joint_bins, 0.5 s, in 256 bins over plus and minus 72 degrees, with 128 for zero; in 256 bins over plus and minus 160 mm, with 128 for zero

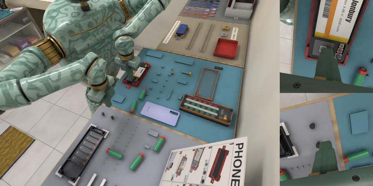R joints 128 52 -103 128 136 -102 90, 421 -199 73, -1 1 -100, -28 96 1, 0. L joints 135 8 -110 122 129 -74 51, 354 -2 38, 1 0 -100, 96 27 1, 0. Torso joints 198. Base. Camera 814 -370 610, -47 43 -77, 74 67 -9

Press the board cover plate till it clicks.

128 128 128 128 128 128 128 0 127 127 127 128 125 129 129 0 128 128 128 128
